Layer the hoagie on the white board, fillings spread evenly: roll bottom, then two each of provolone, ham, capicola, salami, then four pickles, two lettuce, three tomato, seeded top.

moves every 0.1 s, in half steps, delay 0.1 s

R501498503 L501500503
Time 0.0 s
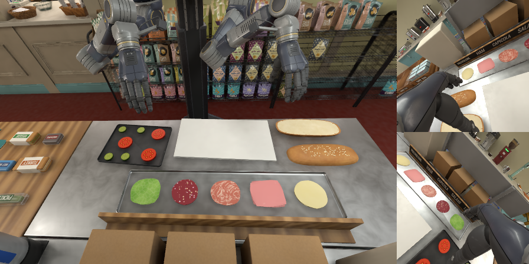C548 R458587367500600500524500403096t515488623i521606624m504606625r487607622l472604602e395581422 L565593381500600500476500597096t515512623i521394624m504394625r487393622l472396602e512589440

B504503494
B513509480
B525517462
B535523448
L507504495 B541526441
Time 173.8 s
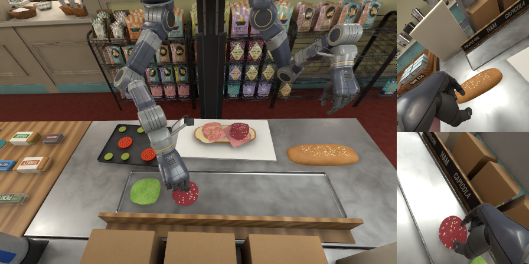C548 R483643321499600500550500413022t515522624i515572625m506544574r490540566l478540559e427600409 L614616382499600500494500600017t515476624i515431625m506457574r490460566l479461560e605622458

R496528502501502498500
R496532502
R498530503500500500500
R499524502
R499516502
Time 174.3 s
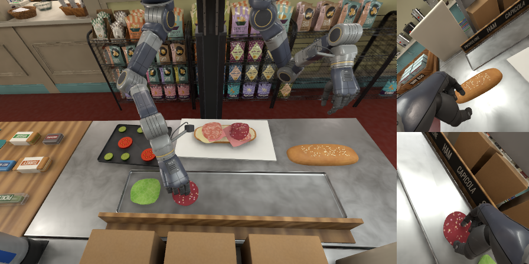C548 R482650322500600500549501413021t515522624i515572625m506544574r490540566l478540559e429602410 L614616382499600500494500600017t515476624i515431625m506457574r490460566l479461560e605622458

R498512503
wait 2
Rt501504500i500497500
Rt500504500
Ri500497500
Rt500505500i500496500
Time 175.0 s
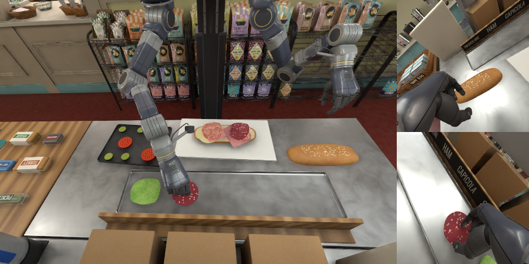C548 R482650321500600499549499413020t515522624i515570625m506544574r490540566l478540559e429603411 L614616382499600500494500600017t515476624i515431625m506457574r490460566l479461560e605622458

hold
Rt500505500i500496500
Rt500505500i500495500
Rt500506500
Rt501506500i501494500
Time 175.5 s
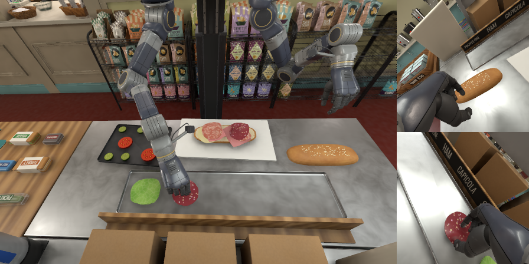C548 R483650321500600499549499413016t514525625i515569626m506544574r490540566l478540559e429603410 L614616382499600500494500600017t515476624i515431625m506457574r490460566l479461560e605622458

Rt501506500i501493500
Rt500506499i500498499
Rt500506499
Rt500506499
Ri500499500
Ri501500500
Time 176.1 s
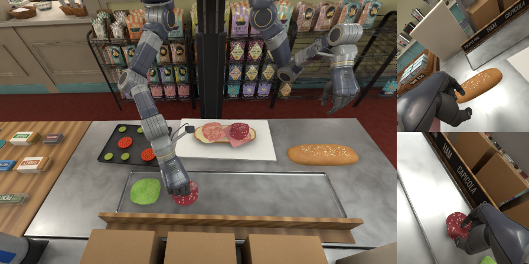C548 R482650321500600499549499413009t514532624i515568625m507544574r490540566l478540559e429603411 L614616382499600500494500600017t515476624i515431625m506457574r490460566l479461560e605622458

Rt500504500
hold
Rt501504500
Rt500505500i499500500
hold
R498512503t500504499i500497500
Rt501511496i501489498m500500498r500500498l501500499
Rt502517494i502483496m500500497r500500497l501500497
Rt502516494i502483495m500500497
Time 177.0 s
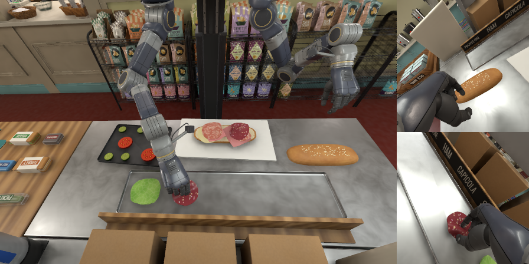C548 R482650321500600499549500413002t515538624i515568625m507544574r490540565l478540559e429603410 L614616382499600500494500600017t515476624i515431625m506457574r490460566l479461560e605622458

Ri502488496m500500497r500500497
R496504507m500500497r500500497l500500498
R496496507m500500497l500500498
R497482505i502489497m500500497r500500497l500501498e492486493
R498462503503498499500m500500497l501501498
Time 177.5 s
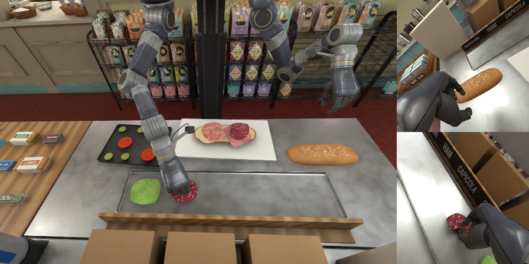C548 R482651321500600500549500413000t516546622i516561624m507544569r490540561l479540555e429603411 L614616382499600500494500600017t515476624i515431625m506457574r490460566l479461560e605622458

R500442504500486500500m500500497r500501497l500501498
R504432509500474500500t501509496i502488496m500500497l500501498
R511428518500468500500t501510496m500500497
R518434529500468500500m500501498r499501499l500501498
R527446541501468498500m500501498r499501499
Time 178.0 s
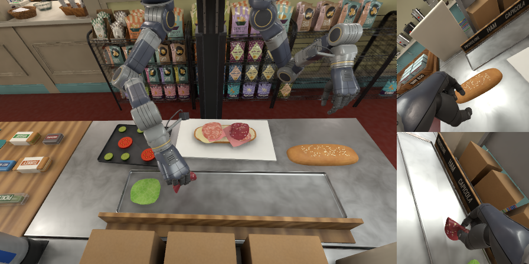C548 R483636323500600500563501422000t516545622i516561624m507544564r491541557l478541552e426597408 L614616382499600500494500600017t515476624i515431625m506457574r490460566l479461560e605622458

R532458549501468498500
R533470551500468500500r500501499e495492497
R530482548500470500500
R520492530502482501500r500501499
hold
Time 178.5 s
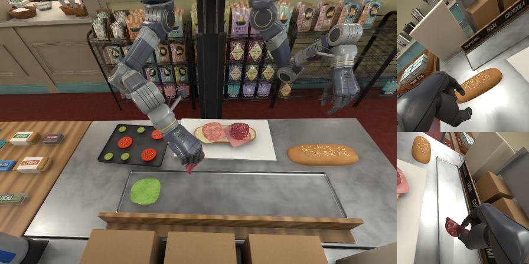C548 R492626336499600500584501445000t517546622i516561624m507545562r490542556l478542551e425595407 L614616382499600500494500600017t515476624i515431625m506457574r490460566l479461560e605622458

hold
R497500501501500498500
hold
hold
hold
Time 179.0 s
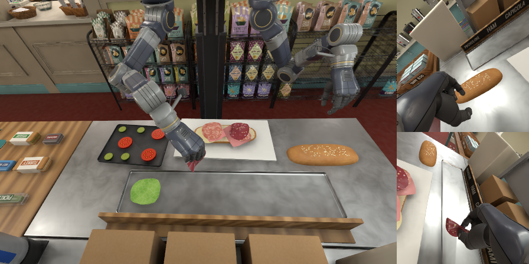C548 R493625336500600501584501446000t517546622i516561624m507545562r490543556l478542550e425594407 L614616382499600500494500600017t515476624i515431625m506457574r490460566l479461560e605622458

hold
R514498524500496500500t500508497i501490497
R530496545498492499500t500507498i501491498
R542496559498490499500t500505498i501493498
R551496568500488500500
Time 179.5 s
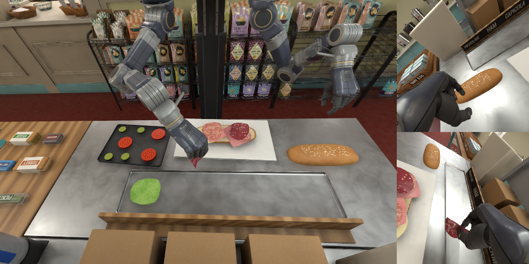C548 R496625341500600501586500449000t517545622i516561624m507545562r490543556l478542550e424596408 L614616382499600500494500600017t515476624i515431625m506457574r490460566l479461560e605622458

R556496574500486500500t500505498e505508503
R560498576500486500500i501494498
R559500578500486500500t499504499
R556502579500486500500
R545504574500486500500i500495499
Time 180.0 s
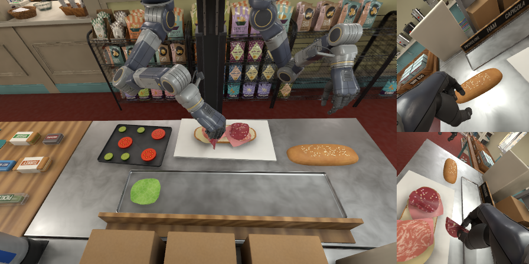C548 R513625363500600500592500461000t516545622i516561624m507545562r490543556l478542550e427600410 L614616382499600500494500600017t515476624i515431625m506457574r490460566l479461560e605622458

R533508567501486498500
R513510554501490498500e496512511
R495512541500492500500e484512516
R475518527e478518526
R461522519e471522534
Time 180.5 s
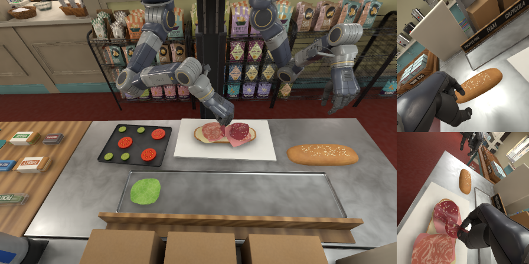C548 R518627377500600500595500470000t516545623i516561625m507545562r490543556l478542550e427604412 L614616382499600500494500600017t515476624i515431625m506457574r490460566l479461560e605622458

R457518514e470520536
R458518513e473518535
R461520512e475516536
R465520512
R470520513
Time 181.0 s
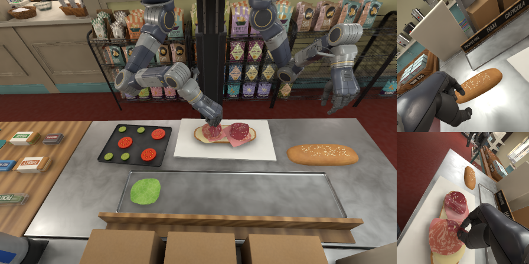C548 R507634381500600500596500470000t516545623i516561625m507545562r490543556l478542550e419610424 L614616382499600500494500600017t515476624i515431625m506457574r490460566l479461560e605622458

R473520510
R477516508
R485512505
R495510504
R503510499
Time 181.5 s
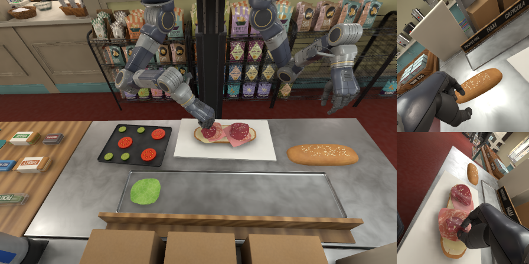C548 R501638382500600500596500471000t516545623i516561625m507545562r490543556l478542550e416612429 L614616382499600500494500600017t515476624i515431625m506457574r490460566l479461560e605622458

R508508498
R507506500
R504502500
R502500501498500499500
hold
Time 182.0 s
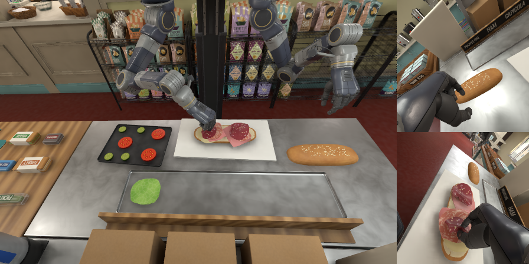C548 R503640382500600500596500471000t516545623i516561625m507545562r490543556l478542550e418613429 L614616382499600500494500600017t515476624i515431625m506457574r490460566l479461560e605622458

hold
R496500502t500504499
R494500503t500498500i501498499m500500502r500499502l500499501
R493498505t499488501i500504500m500499507r500498507l501498505
R493498505t499481502i499508501m500498508r500498506l501498508
